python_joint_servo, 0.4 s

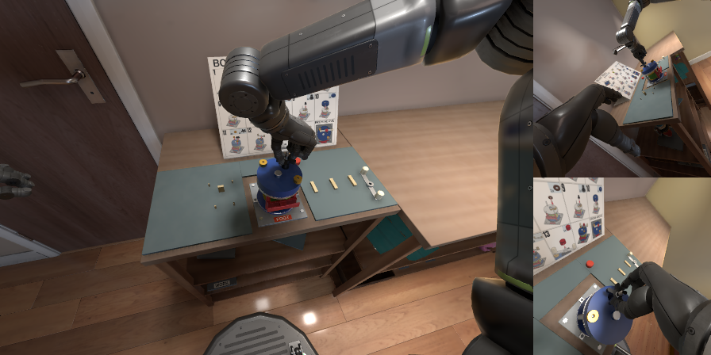R joints 141 17 -125 104 106 -96 148, 470 -154 145, 0 1 -100, 19 -98 -1, 7, tips 14 31 124, 16 61 126, 7 44 63, -10 43 56, -22 41 51. L joints 89 100 -72 108 153 -62 -68, 388 345 187, 21 -45 -87, -37 78 -50, 96, tips 15 12 123, 21 -106 124, 4 -106 125, -13 -107 122, -28 -104 102. Torso joints 183. Base. Head -13 40. Camera 155 -18 462, 63 -17 -75, -22 -97 4
right.servo_j([2.458, 0.300, -2.190, 1.808, 1.859, -1.674, 2.579])
right.gripper.move(0.007)
right.move_thumb(0.014, 0.031, 0.124)
right.move_index(0.016, 0.061, 0.126)
right.move_middle(0.007, 0.044, 0.063)
right.move_ring(-0.010, 0.043, 0.056)
right.move_little(-0.022, 0.041, 0.051)
left.servo_j([1.560, 1.739, -1.262, 1.893, 2.678, -1.082, -1.190])
left.gripper.move(0.096)
left.move_thumb(0.015, 0.012, 0.123)
left.move_index(0.021, -0.106, 0.124)
left.move_middle(0.004, -0.106, 0.125)
left.move_ring(-0.013, -0.107, 0.122)
left.move_little(-0.028, -0.104, 0.102)
torso.move(0.183)
base.move(0.000, 0.000, 0.000)
head.move(-0.227, 0.697)

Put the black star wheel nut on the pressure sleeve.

right.servo_j([2.437, 0.255, -2.192, 1.685, 1.989, -1.764, 2.713])
right.gripper.move(0.011)
right.move_thumb(0.014, 0.028, 0.124)
right.move_index(0.015, 0.065, 0.125)
right.move_middle(0.007, 0.045, 0.063)
left.servo_j([1.560, 1.739, -1.262, 1.894, 2.678, -1.081, -1.189])
head.move(-0.230, 0.697)
